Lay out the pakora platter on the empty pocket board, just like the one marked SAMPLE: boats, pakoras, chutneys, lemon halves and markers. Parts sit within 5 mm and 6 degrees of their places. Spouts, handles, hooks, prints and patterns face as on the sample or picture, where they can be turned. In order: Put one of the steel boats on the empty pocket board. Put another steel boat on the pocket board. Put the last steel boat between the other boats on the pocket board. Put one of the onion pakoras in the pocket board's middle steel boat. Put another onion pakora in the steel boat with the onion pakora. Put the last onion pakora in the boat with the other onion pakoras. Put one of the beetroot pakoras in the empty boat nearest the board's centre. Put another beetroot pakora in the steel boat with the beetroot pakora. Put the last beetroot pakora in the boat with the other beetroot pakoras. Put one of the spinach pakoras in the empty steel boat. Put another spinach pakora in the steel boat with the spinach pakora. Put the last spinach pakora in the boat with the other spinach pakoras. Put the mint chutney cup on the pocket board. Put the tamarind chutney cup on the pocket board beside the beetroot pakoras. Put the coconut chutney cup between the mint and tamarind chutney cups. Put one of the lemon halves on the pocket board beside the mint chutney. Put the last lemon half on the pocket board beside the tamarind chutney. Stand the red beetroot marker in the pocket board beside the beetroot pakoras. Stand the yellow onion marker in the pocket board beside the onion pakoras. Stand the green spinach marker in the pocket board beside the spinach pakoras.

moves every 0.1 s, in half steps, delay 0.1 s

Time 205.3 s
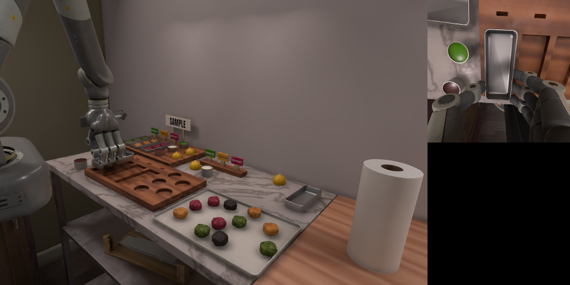C517 R410586472500600499577500436050t500463675i530535678m500535678r470536678e409439411

R501486498e505494487
R498474495
R489482485501500498500
R479500475501500496500
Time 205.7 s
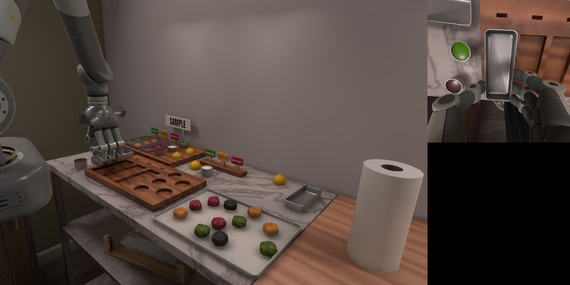C517 R410582471500600500577500436050t500463675i530535678m500535678r470536678e410438409

R485514482
R496520492
R501516498
hold
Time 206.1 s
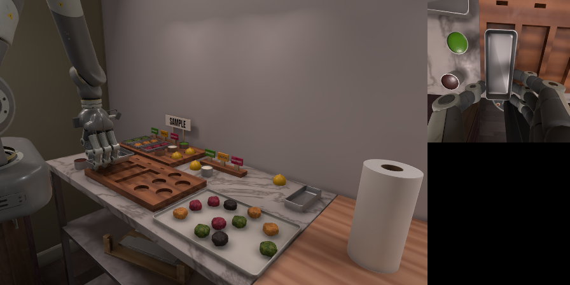C517 R407586468501600500577499436050t500463675i530535678m500535678r470536678e408437408

hold
hold
hold
R505496508
R511492515
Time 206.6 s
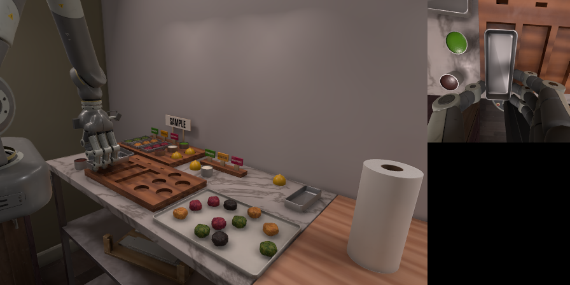C517 R407586468501600500577499436050t500463675i530535678m500535678r470536678e408437409

R513492516
R510494514498502499500
R504504506493502495500
R500514500489500494500
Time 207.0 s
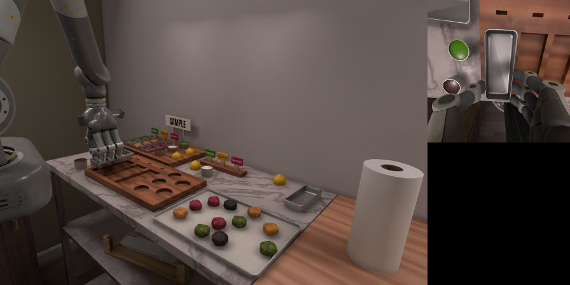C517 R410584471502600499577498436050t500463675i530535678m500535678r470536678e409438410

R498516499489500494500
R499510502491500495500
R499506508
R498504512
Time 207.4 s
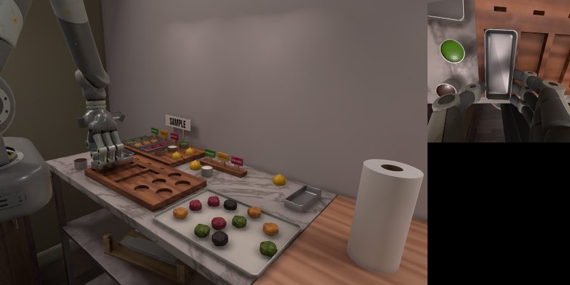C517 R410587471506599492576490436050t500463675i530535678m500535678r470536678e407441415

R500506504506500502500
R501508496512500507500
R503506493512500507500
R503504493509500504500
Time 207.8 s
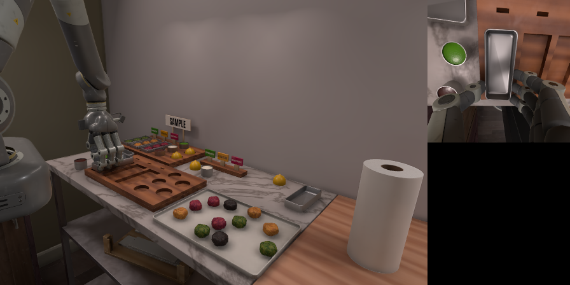C517 R410589473504600496577494436050t500463675i530535678m500535678r470536678e408441415

R501502496506500502500
hold
hold
hold
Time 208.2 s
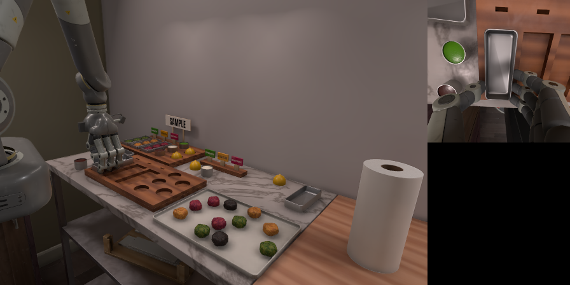C517 R410589472502600500577499436050t500463675i530535678m500535678r470536678e409440413

hold
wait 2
R500488500
R500478500
R500474500
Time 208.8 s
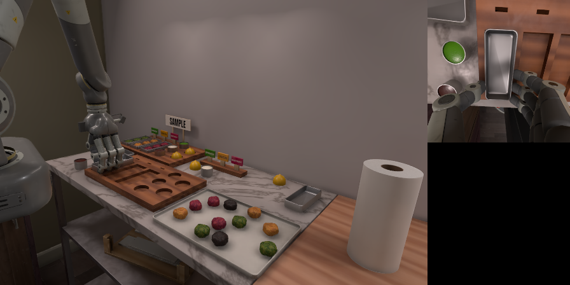C517 R410588472502600500577499436050t500463675i530535678m500535678r470536678e409440413

R500476500
R498486499
hold
hold
